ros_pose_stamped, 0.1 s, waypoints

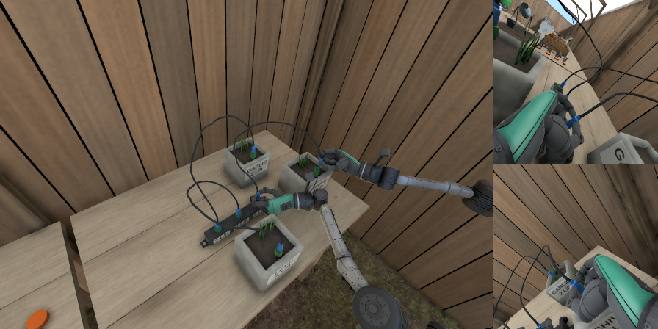R 721 -70 194, 56 79 -24, 82 -58 0, 2, tips 19 34 107, 19 57 107, 7 45 63, -10 43 56, -22 42 50. L 796 144 95, 95 17 -28, 18 -98 0, 2, tips 17 -35 106, 19 -59 106, 7 -45 63, -10 -43 55, -22 -42 51. Base. Camera 447 497 722, 54 -47 -70, -61 -79 5
right_pose: {position: {x: 0.7209, y: -0.0701, z: 0.1943}, orientation: {x: -0.697, y: -0.363, z: -0.549, w: 0.284}}
right_gripper: {position: 0.0017}
right_thumb: {thumb_x: 0.0194, thumb_y: 0.0343, thumb_z: 0.1068}
right_index: {index_x: 0.0187, index_y: 0.0566, index_z: 0.1066}
right_middle: {middle_x: 0.0066, middle_y: 0.0454, middle_z: 0.0628}
right_ring: {ring_x: -0.0102, ring_y: 0.0430, ring_z: 0.0561}
right_little: {little_x: -0.0221, little_y: 0.0420, little_z: 0.0505}
left_pose: {position: {x: 0.7961, y: 0.1438, z: 0.0950}, orientation: {x: -0.795, y: -0.071, z: -0.599, w: 0.056}}
left_gripper: {position: 0.0020}
left_thumb: {thumb_x: 0.0175, thumb_y: -0.0350, thumb_z: 0.1059}
left_index: {index_x: 0.0188, index_y: -0.0587, index_z: 0.1060}
left_middle: {middle_x: 0.0066, middle_y: -0.0453, middle_z: 0.0626}
left_ring: {ring_x: -0.0102, ring_y: -0.0431, ring_z: 0.0553}
left_little: {little_x: -0.0219, little_y: -0.0420, little_z: 0.0507}
base: {forward: 0.0000, left: 0.0000, turn_left: 0.000}

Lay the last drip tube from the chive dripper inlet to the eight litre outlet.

right_pose: {position: {x: 0.7293, y: -0.0702, z: 0.1861}, orientation: {x: -0.697, y: -0.365, z: -0.548, w: 0.283}}
right_gripper: {position: 0.0001}
right_thumb: {thumb_x: 0.0194, thumb_y: 0.0543, thumb_z: 0.0948}
right_index: {index_x: 0.0239, index_y: 0.0373, index_z: 0.0909}
right_middle: {middle_x: 0.0066, middle_y: 0.0445, middle_z: 0.0628}
right_ring: {ring_x: -0.0105, ring_y: 0.0424, ring_z: 0.0559}
right_little: {little_x: -0.0216, little_y: 0.0416, little_z: 0.0507}
left_pose: {position: {x: 0.7992, y: 0.1458, z: 0.0898}, orientation: {x: -0.787, y: -0.067, z: -0.611, w: 0.054}}
left_gripper: {position: 0.0009}
left_thumb: {thumb_x: 0.0186, thumb_y: -0.0429, thumb_z: 0.1024}
left_index: {index_x: 0.0202, index_y: -0.0498, index_z: 0.1002}
left_middle: {middle_x: 0.0066, middle_y: -0.0452, middle_z: 0.0627}
left_ring: {ring_x: -0.0105, ring_y: -0.0421, ring_z: 0.0561}
left_little: {little_x: -0.0217, little_y: -0.0420, little_z: 0.0507}
base: {forward: -0.0005, left: -0.0002, turn_left: 0.000}
